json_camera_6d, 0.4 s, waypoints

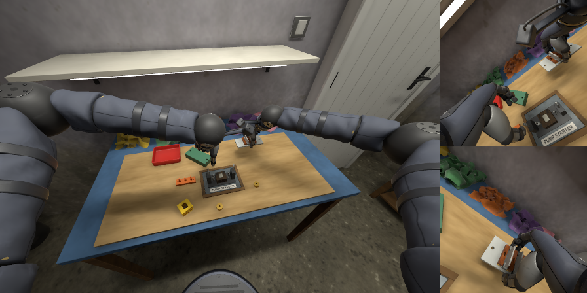R 135 -28 688, 0 72 69, -20 -68 71, 53, tips 15 14 124, 23 81 126, 6 81 125, -10 43 56, -22 41 51. L -32 34 536, -1 73 69, 21 67 -71, 53, tips 15 -13 124, 24 -80 125, 7 -81 126, -10 -41 64, -22 -40 58. Base. Head -2 43. Camera 563, 0 -73 -69
{"right": {"position": [0.135, -0.028, 0.688], "rotation": [-0.979, 0.139, -0.147, -0.202, -0.675, 0.710], "gripper": 0.053, "thumb": [0.015, 0.014, 0.124], "index": [0.023, 0.081, 0.126], "middle": [0.006, 0.081, 0.125], "ring": [-0.010, 0.043, 0.056], "little": [-0.022, 0.041, 0.051]}, "left": {"position": [-0.032, 0.034, 0.536], "rotation": [0.978, -0.137, 0.155, 0.207, 0.674, -0.710], "gripper": 0.053, "thumb": [0.015, -0.013, 0.124], "index": [0.024, -0.080, 0.125], "middle": [0.007, -0.081, 0.126], "ring": [-0.010, -0.041, 0.064], "little": [-0.022, -0.040, 0.058]}, "base": [0.000, 0.000, 0.000], "head": [-0.033, 0.755]}

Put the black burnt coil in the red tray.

{"right": {"position": [0.135, -0.028, 0.688], "rotation": [-0.979, 0.139, -0.147, -0.202, -0.675, 0.709], "gripper": 0.038, "thumb": [0.017, 0.036, 0.120], "index": [0.022, 0.069, 0.124], "middle": [0.006, 0.071, 0.123], "ring": [-0.010, 0.043, 0.056], "little": [-0.021, 0.041, 0.051]}, "left": {"position": [0.007, 0.057, 0.561], "rotation": [0.978, -0.143, 0.150, 0.207, 0.672, -0.711], "gripper": 0.053, "thumb": [0.015, -0.013, 0.124], "index": [0.024, -0.081, 0.125], "middle": [0.007, -0.080, 0.125], "ring": [-0.010, -0.040, 0.066], "little": [-0.021, -0.039, 0.060]}, "base": [0.000, 0.000, 0.000], "head": [-0.033, 0.755]}
